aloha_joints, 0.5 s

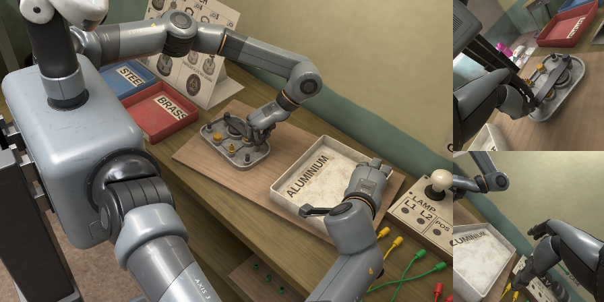R joints -16 85 -2 113 -57 11 129, 541 -288 195, 49 19 -85, 73 45 52, 96, tips 17 -13 122, 29 106 123, 6 107 125, -18 107 121. L joints 81 24 -93 46 -67 106 21, 526 60 70, -1 1 -100, 97 -26 -1, 2, tips 16 -36 123, 25 -62 125, 6 -47 121, -14 -43 56. Torso joints 766. Camera -60 -655 969, 39 58 -72, 84 -54 2
[1.417, 0.416, -1.620, 0.802, -1.162, 1.843, 0.369, 0.02, 0.016, -0.036, 0.123, 0.025, -0.062, 0.125, 0.006, -0.047, 0.121, -0.014, -0.043, 0.056, -0.285, 1.483, -0.030, 1.977, -0.999, 0.184, 2.249, 1.00, 0.017, -0.013, 0.122, 0.029, 0.106, 0.123, 0.006, 0.107, 0.125, -0.018, 0.107, 0.121, 0.766]

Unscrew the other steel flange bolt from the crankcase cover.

[1.259, 0.729, -1.488, 1.108, -0.915, 1.389, 1.231, 0.00, 0.021, -0.049, 0.118, 0.024, -0.050, 0.122, 0.006, -0.047, 0.121, -0.013, -0.042, 0.057, -0.291, 1.481, -0.024, 1.978, -0.999, 0.186, 2.247, 1.00, 0.017, -0.013, 0.122, 0.029, 0.106, 0.124, 0.006, 0.107, 0.125, -0.018, 0.107, 0.121, 0.766]
